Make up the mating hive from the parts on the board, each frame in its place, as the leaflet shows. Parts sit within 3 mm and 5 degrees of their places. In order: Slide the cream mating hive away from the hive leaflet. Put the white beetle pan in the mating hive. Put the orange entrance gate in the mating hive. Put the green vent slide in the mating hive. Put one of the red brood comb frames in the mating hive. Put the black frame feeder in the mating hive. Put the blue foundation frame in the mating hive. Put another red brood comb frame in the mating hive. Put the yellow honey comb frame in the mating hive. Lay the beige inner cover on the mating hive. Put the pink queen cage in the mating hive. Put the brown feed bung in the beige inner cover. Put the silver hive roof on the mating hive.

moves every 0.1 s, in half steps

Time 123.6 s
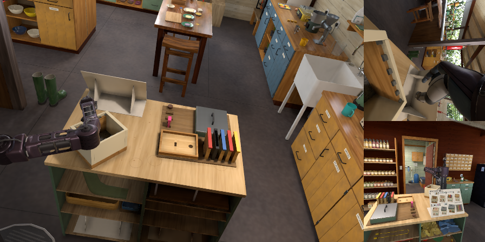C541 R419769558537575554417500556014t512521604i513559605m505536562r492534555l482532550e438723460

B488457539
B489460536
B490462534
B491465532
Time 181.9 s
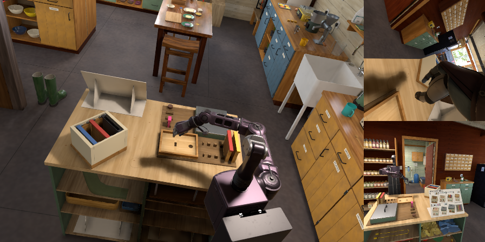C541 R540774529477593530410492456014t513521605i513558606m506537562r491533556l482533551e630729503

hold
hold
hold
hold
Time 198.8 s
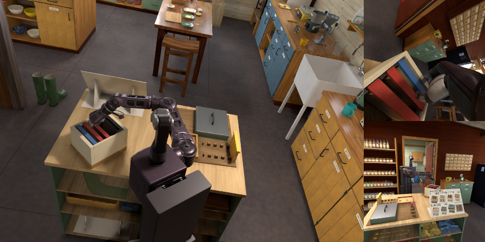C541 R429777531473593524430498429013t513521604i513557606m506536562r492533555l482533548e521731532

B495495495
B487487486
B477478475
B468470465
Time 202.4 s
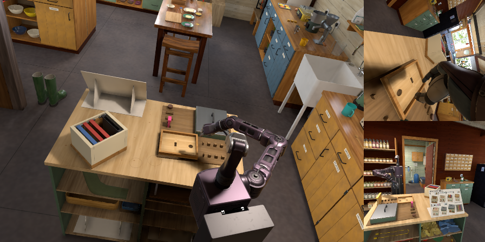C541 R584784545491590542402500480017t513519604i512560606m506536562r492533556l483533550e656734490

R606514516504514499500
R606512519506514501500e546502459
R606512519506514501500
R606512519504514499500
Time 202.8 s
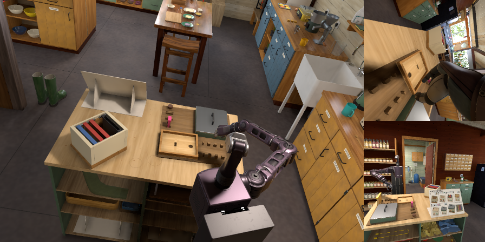C541 R606787550495589546401500489017t513519604i512560606m506536562r492533556l483533550e666735481

R608514518504514499500
R605514517504514499500
R603512519504514499500
R593510516504512499500
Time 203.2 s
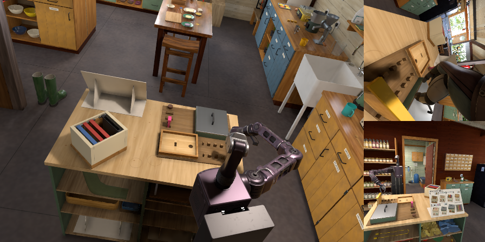C541 R628789554499587549400500499017t513519604i512560606m506536562r492533556l483533550e672737475

R575510512503510500500
R553506509503508500500
R526502505
hold
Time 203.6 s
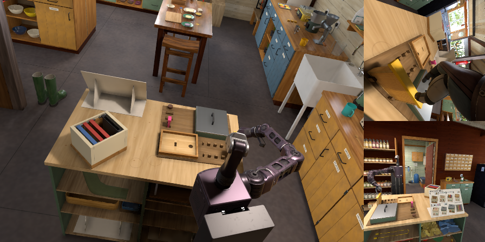C541 R638791556501587550400500503017t513519604i512560606m506536562r492533556l483533550e673738473

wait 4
R497500500
hold
hold
hold
R496512505
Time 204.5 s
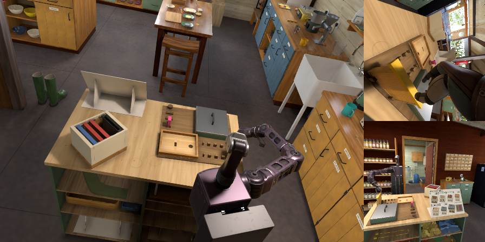C541 R638791556501587550400500503017t513519604i512560606m506536562r492533556l483533550e673738473

R496526511
R497534512e485508517
R499534508
R498530501502502499500
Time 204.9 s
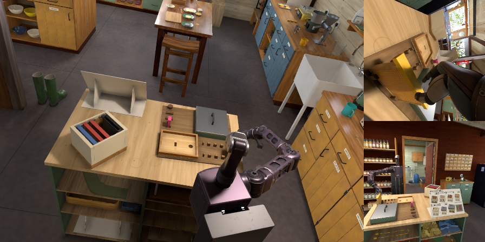C541 R638798559501587550400500503017t513519604i512560606m506536562r492533556l483533550e671740476

R498526497
R498514497
hold
hold
Rt500505500i500493500
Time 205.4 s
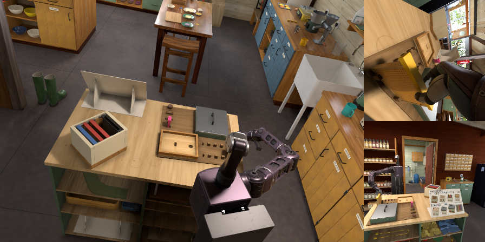C541 R637801559502586550400500504017t513519604i512560606m506536562r492533556l483533550e670742476

hold
Rt500505500i501492499
Rt500504500i501494499
Rt500503499i501493498
R499498498t501509497i502489497m500500498r500500498l500500498
Rt501515495i502484494m500500497
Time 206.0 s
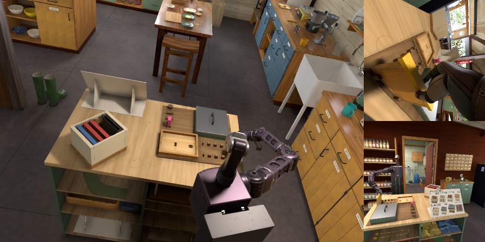C541 R637801559502586550400500504010t513523604i513553606m506536562r492533555l483533550e670742476

Rt501516495r500500497
Rm500500497l500500498
Rm500500497r500500498
Rr500500498l501500498
Rm500500497r500500498l501500498
hold
Rm500500497r500500498l500500498
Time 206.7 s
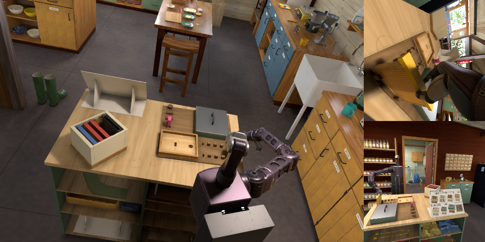C541 R637801559502586550400500504009t513523604i513553605m506536555r492533550l483533546e670742476

hold
hold
R499496498m500501499r499501498l500501499
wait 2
R498480497
R498462497r500501499l500501499
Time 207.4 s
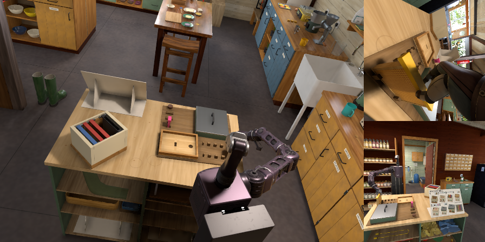C541 R638800559502586550400500504009t513523604i513553605m506537553r492534548l482534544e670741476

R498446497
R498438497
R498430497
R498428497i502485495r500501500
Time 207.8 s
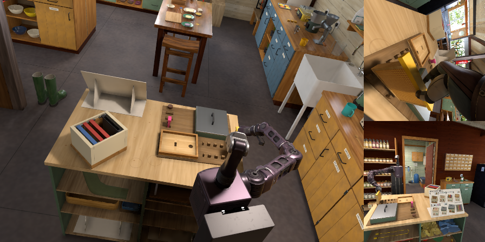C541 R638788559502586550400500504009t513523604i513553605m506537553r492535547l482535543e672737474

R498438497
R498454497
R499474498
hold
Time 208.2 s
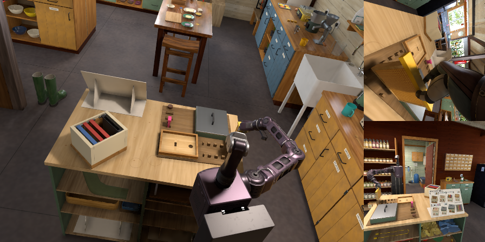C541 R638779559502586550400500504009t513523604i513553605m506537553r492536547l482535543e673735474

hold
hold
hold
B501502500
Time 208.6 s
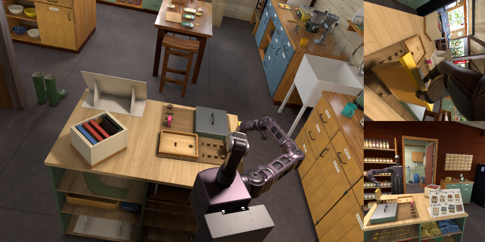C541 R638779559502586550400500504009t513523604i513553605m506537553r492536547l482535543e673735474

B506509500
B512519500
B519530500
B524539500
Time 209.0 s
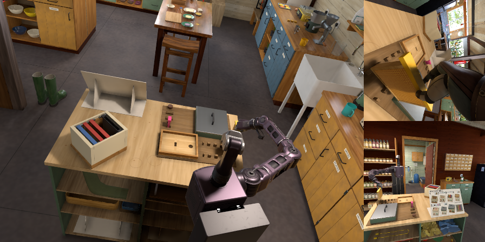C541 R631779561502586550400500504009t513523604i513553605m506537553r492536547l482535543e665735476

R490496500 B529546500
B533552500
B535556501
B536558501
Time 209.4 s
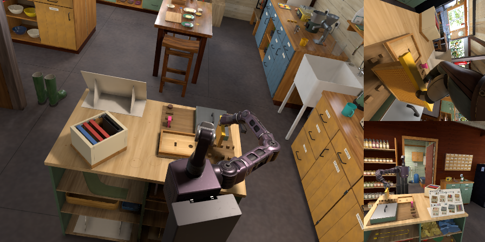C541 R606779568502586550400500504009t513523604i513553605m506537553r492536547l482535543e641735483

B536558500
B536556500
B532551500
B529546500
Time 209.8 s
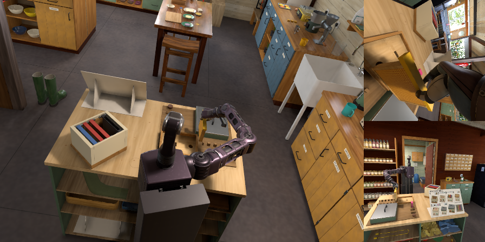C541 R582779575502586550400500503009t513523604i513553605m506537553r492536547l482535543e615735491

B525539500
B519530501
B513521500
hold
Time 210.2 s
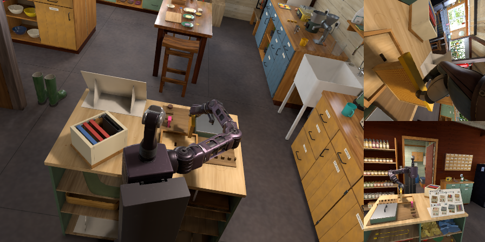C541 R565779580502586550400500503009t513523604i513553605m506537553r492536547l482535543e600735495

hold
hold
hold
hold
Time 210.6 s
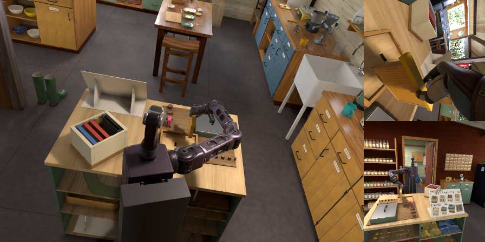C541 R565779580502586550400500504009t513523604i513553605m506537553r492536547l482535543e600735495

hold
hold
hold
R477490490500496500500
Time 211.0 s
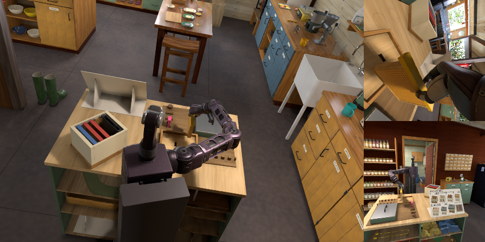C541 R564779581502586550400500504009t513523604i513553605m506537553r492536547l482535543e600735496

R451482485500490500500
R420472479500484500500
R402466475500482500500
R394464471500480500500
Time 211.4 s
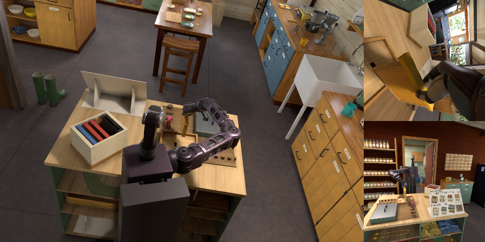C541 R551775577497587550400500494009t513523604i513553605m506537553r492536547l482535543e598734497

R390462469500478500500
R390462469500478500500
R388462470500478500500e470482536
R388464470500478500500e461480538
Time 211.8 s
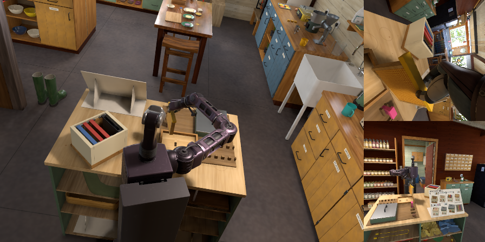C541 R528768571490587549402500479009t513524604i513553605m506537553r492536547l482535543e593732503

R389464472500478500500e456484542
R388464470500478500500e452486540
R390462469500478500500e448482541
R391462471500478500500e441480541
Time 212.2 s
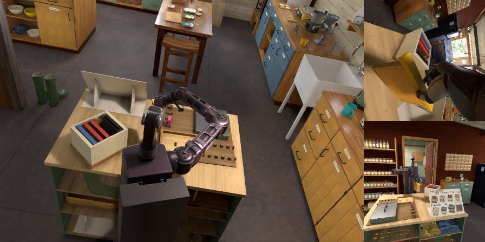C541 R506761565483587547406501465009t513524604i513553605m506537553r492536547l482535543e583729511

R388460470498478501500
R388464470498478501500
R390462469500478500500
R391462471501480502500
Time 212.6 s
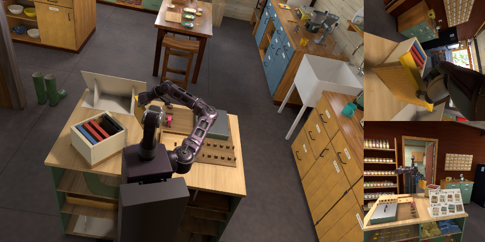C541 R484754560476587543413500451009t513524604i513553605m506537553r492536547l482535543e568725520

R391464471501480502500e415478528
R391464471500478500500e409476523
R391464471500478500500e402476518
R390466469500478500500
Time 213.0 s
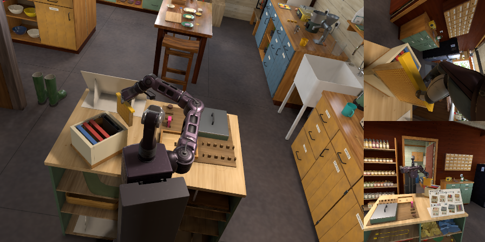C541 R462747554470587538421500438009t513524604i513553605m506537553r492536547l482535543e549720524

R391472471501480502500
R404504474501482502500
R423540479500486500500
R455556487500492500500
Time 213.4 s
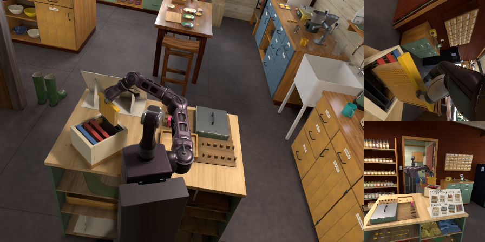C541 R442748549465587534430500429009t513524604i513553605m506537553r492536547l482535543e530722525

R482550494e487524503
R498530494e506510501
hold
hold
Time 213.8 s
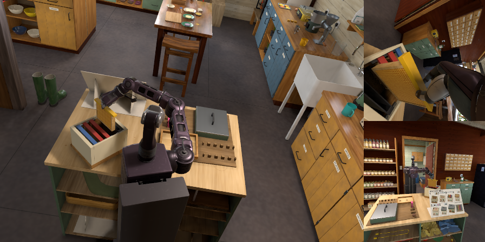C541 R440756548465587534431500428009t513524604i513553605m506537553r492536547l482535543e529725525

hold
hold
R499518498504498502500
R499544498507498502500
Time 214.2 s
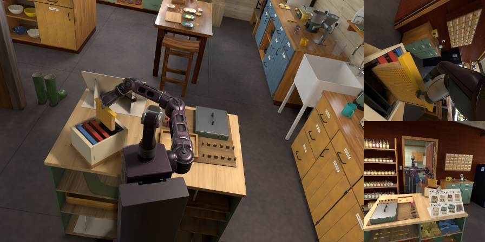C541 R440756548464587534431500428009t513524604i513553605m506537553r492536547l482535543e529726525

R500572497
R500586497
R500598497e500556500
R499594498e502548496
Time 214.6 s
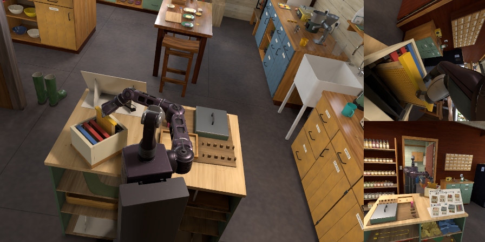C541 R440773548464586536431501427009t513524604i513553605m506537553r492536547l482535543e530736525

R500576497
R499552496
R499524496
hold
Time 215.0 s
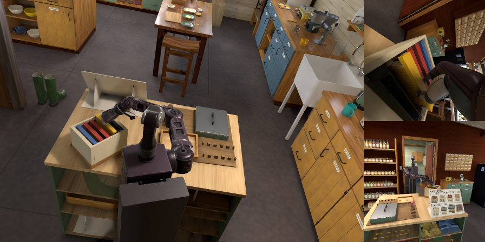C541 R440786548464586536431501427009t513524604i513553605m506537553r492536547l482535543e530742525

hold
hold
R500502497500502500500
R500510497
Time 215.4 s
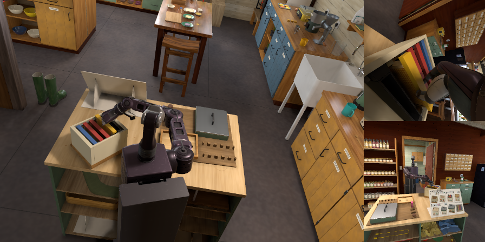C541 R440786548464586536431501428009t513524604i513553605m506537553r492536547l482535543e530742525

R500516497
R499516496
R498514497
R498512497
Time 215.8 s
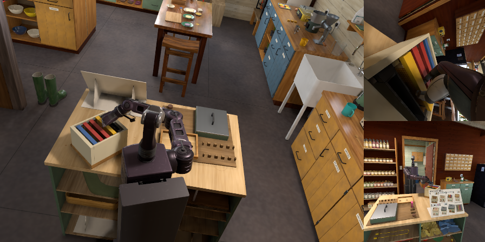C541 R440790548464586536431501428009t513524604i513553605m506537553r492536547l482535543e530745524

R499508496
R499502496
hold
hold
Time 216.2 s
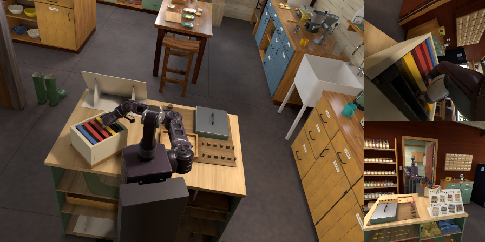C541 R440791548464586536431501428009t513524604i513553605m506537553r492536547l482535543e530745524

Rt501512497i502489497
Rt500504499i500496499
Rt500499500i500501500
Rt500497500i500503500
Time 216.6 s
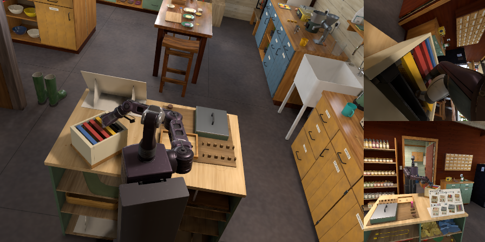C541 R440791548464586536431501428010t513523604i513554606m506537553r492536547l482535543e530745524

hold
hold
R499498498i500502500m500500501r500500501l500499501
R499484498t500501500m500499505r500498503
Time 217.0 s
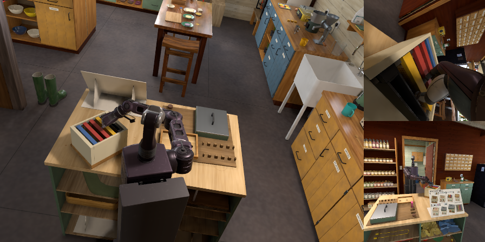C541 R440790548464586536431501428014t513521604i513557606m506537554r492536548l482535543e530745524

R502466496m500500505r500499505l500498504
R510450487m499500505r500499503
R518442478t499500500m499500505r500500502l501498503e531464507
R522450476498500501500r500500502l501500504e531462507
